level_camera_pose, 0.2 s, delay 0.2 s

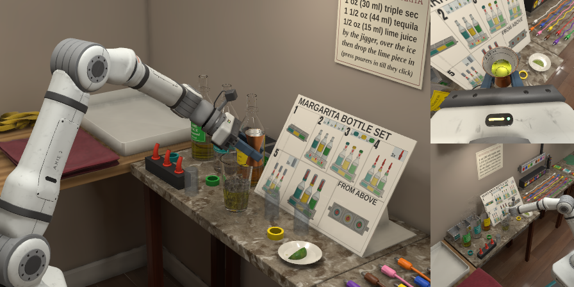R 104 678 1578, 81 58 -10, -13 0 -99, 31. Base. Camera 865, 0 38 92, 100 0 0
R526670644581558490487500401031 B500500500

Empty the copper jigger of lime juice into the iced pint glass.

R518668662580558484481500402029
